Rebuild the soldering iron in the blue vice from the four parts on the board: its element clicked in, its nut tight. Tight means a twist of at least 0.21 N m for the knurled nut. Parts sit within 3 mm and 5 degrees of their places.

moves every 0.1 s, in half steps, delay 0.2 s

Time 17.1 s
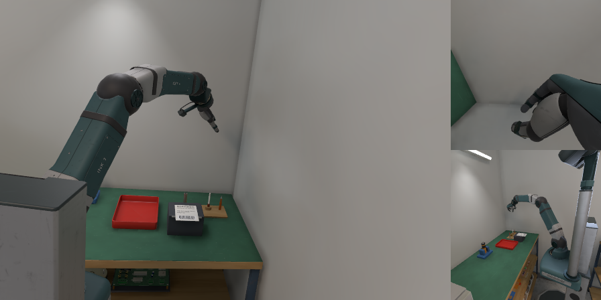C514 R497565563558579522477490597011t515528624i515565625m506544574e442527443

R498610512501498496500
R499608508
R499606506
R499598504500500500500
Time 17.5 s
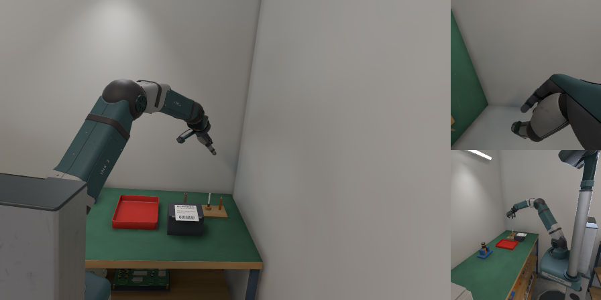C514 R498588566559578523475490596011t515528624i515565625m506544574e444531447

R500584502
R500566500
R498538500
hold
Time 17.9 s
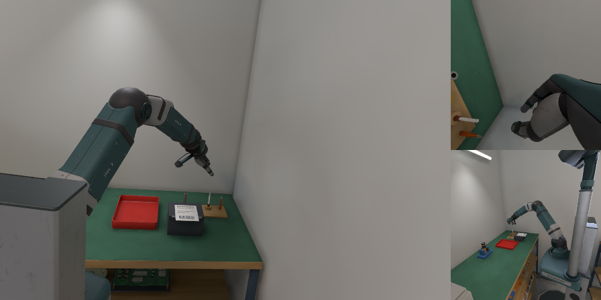C514 R498609567559578523475490596011t515528624i515565625m506544574e446536452

R498500500
R500500500
R502502498
R508512489
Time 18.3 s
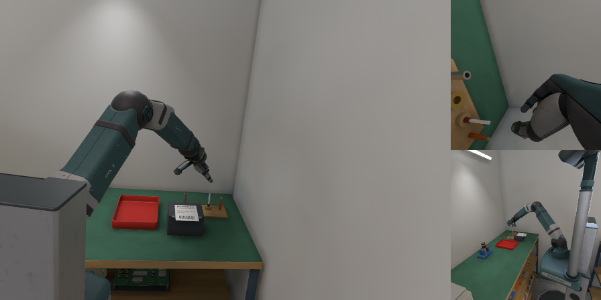C514 R497614567559578523475490596011t515528624i515565625m506544574e446537454

R515526480500502500500
R513546484500502500500
R505562493
R500566500500500500500
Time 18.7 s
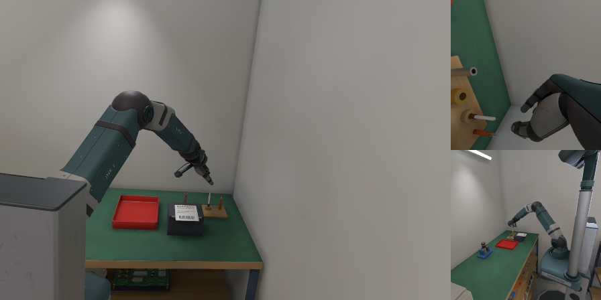C514 R499617565559577523476490597011t515528624i515565625m506544574e447537453

R500556500
R500544500
R500534500
R500518500
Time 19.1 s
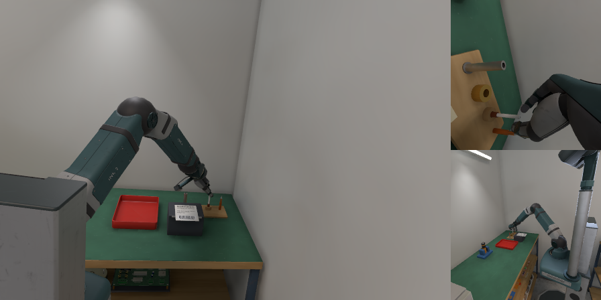C514 R500629564559577522476491597011t515528624i515565625m506544574e449541457

hold
hold
hold
Rt500506500i500495500
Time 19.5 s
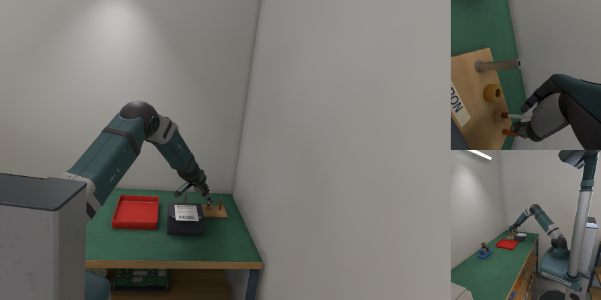C514 R500634564559577522476490597011t515528624i515565625m506544574e450543459

hold
Ri501494500
Rt500505500i501494500
Rt500505500i501494500
Rt500505500i500494500
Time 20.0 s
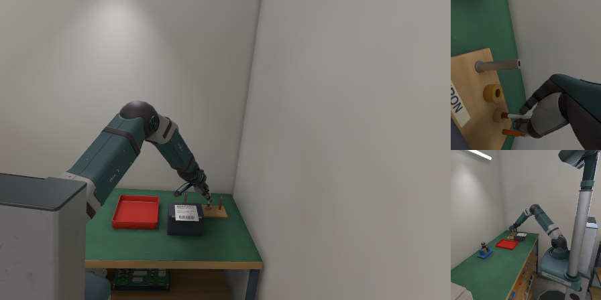C514 R500634564559577522476490597003t515534625i516559626m506544574e450543459

R500502500t500505500i501494500
Rt500503499i500496499
Rt501507497i501493496m500500498
Rt502511496i502490496m500500497
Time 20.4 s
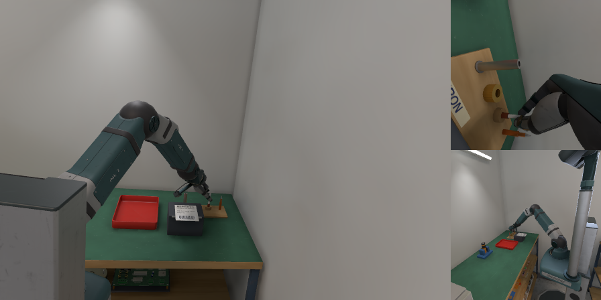C514 R500634564559577522476490597000t515537625i516555627m506544574e450543459

R500498500t502512496m500500497
R500480500t502512496i502489496m500500497
R500460500m500500497
R498440500m500500497
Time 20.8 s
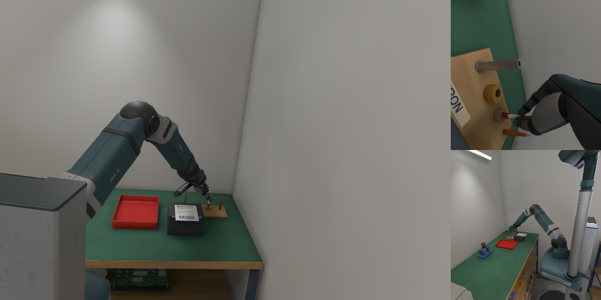C514 R500633564559577522476491597000t515538624i517554626m506544571e450543459

R492426499
R474414498500496500500m500500497
R454412496500494500500
R430422496500490500500m500500497
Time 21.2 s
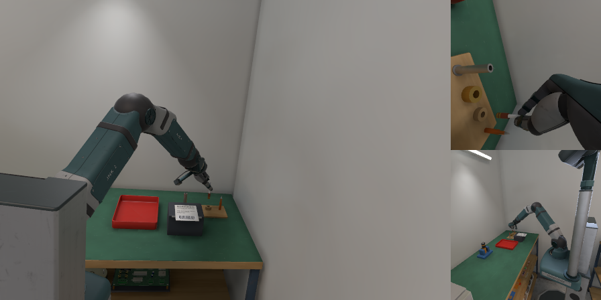C514 R498620564559577523476490596000t515538624i517554626m506544568e448538455

R414440496500486500500
R401458496498484500500m500501497
R395472495498484500500
R391482496500482500500
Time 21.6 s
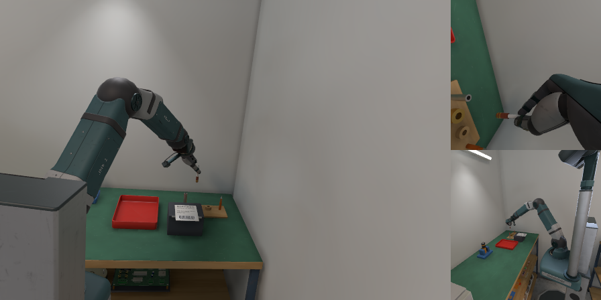C514 R483605563557577528468490594000t515538624i517554626m506544565e440530447

R389488496500482500500
R387490495500482502500
R387490495500482502500
R387490495500480500500
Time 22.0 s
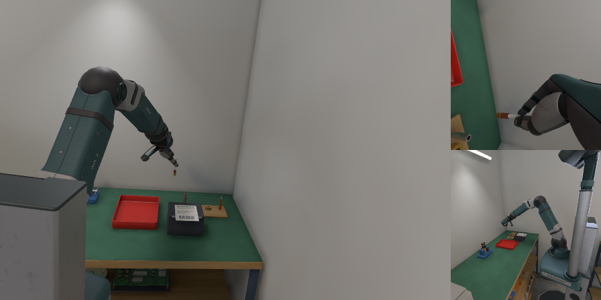C514 R460601562554577535456491589000t515538624i517554626m506545563e433525441

R387488495500480500500
R387490495498480502500
R387490495498480502500
R387490495500480500500
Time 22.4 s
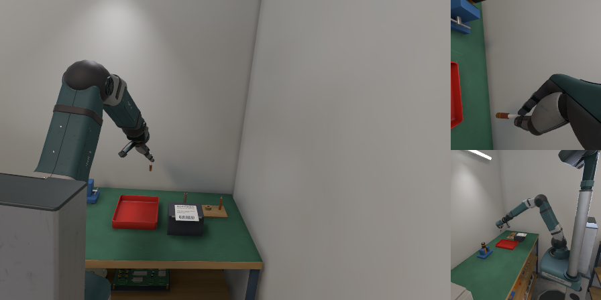C514 R437599561548577542444491582000t515538624i517554626m506545563e426522437

R387488495500480500500
R385488495500480502500
R385490495500480502500
R385490495500480500500
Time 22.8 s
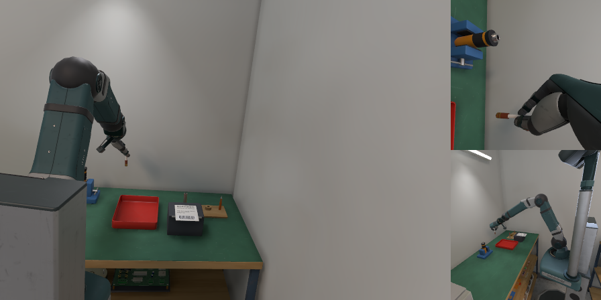C514 R414597560542577548432491573000t515538624i517554626m506545563e421521435

R390490494500480500500
R395494495500482500500
R406496494500484502500
R426508496500488502500
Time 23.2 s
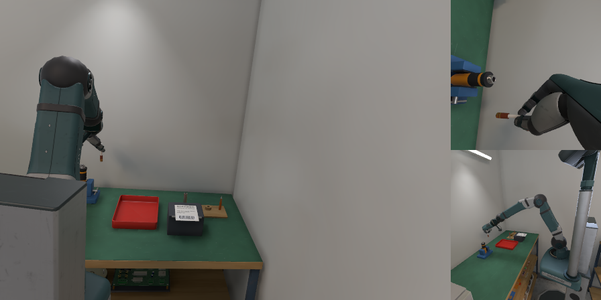C514 R391595559535577553423492563000t515538624i517554626m506545563e416521435

R446516497500492500500
R470514499500494500500
R488506498
hold
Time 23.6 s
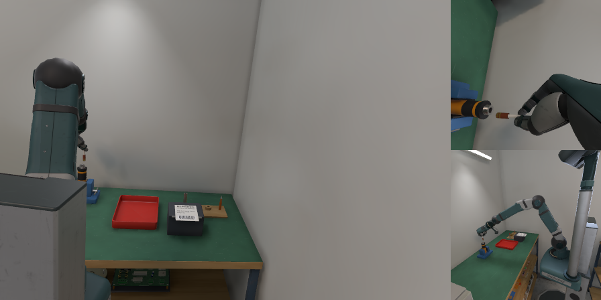C514 R377597559531577556418492557000t515538624i517554626m506545563e411523437

hold
R498508500503502505500
R500514500505504507500
R500518498
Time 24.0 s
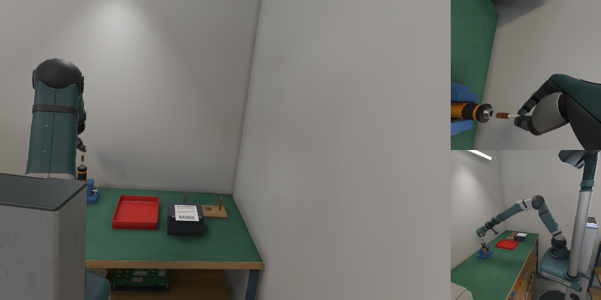C514 R376597559530577556418491556000t515538624i517554626m506545563e411523438

R500518498
R500516500
R500514500
R502510500
